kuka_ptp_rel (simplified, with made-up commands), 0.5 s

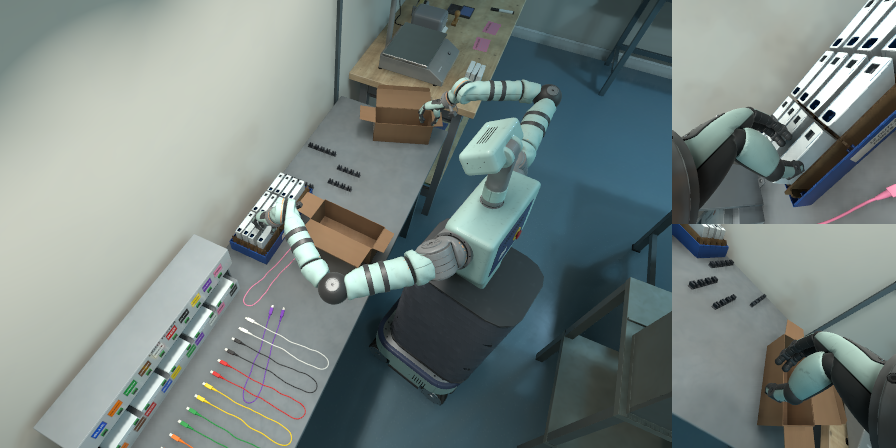R joints 79 108 -63 126 106 -64 53, 445 -338 221, 0 0 -100, 99 17 0, 27, tips 12 20 104, 20 59 105, 5 59 105. L joints 56 67 -35 84 79 -84 61, 615 397 115, -1 2 -100, -98 -20 1, 31, tips 13 -17 104, 20 -61 105, 5 -61 105. Torso joints 236. Base. Camera -84 922 1348, 35 -46 -81, -77 -64 3

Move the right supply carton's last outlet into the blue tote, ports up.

R: PTP_REL {A1 -0.01, A2 0.30, A3 0.00, A4 0.20, A5 0.05, A6 0.17, A7 -0.10}
R: GRIP(27.2)
L: PTP_REL {A1 2.81, A2 1.48, A3 0.62, A4 0.62, A5 3.64, A6 -3.97, A7 0.85}
L: GRIP(34.6)
L: SET_index({index_x -0.2, index_y 1.0, index_z 0.1})
L: SET_middle({middle_x 0.0, middle_y 2.1, middle_z 0.3})
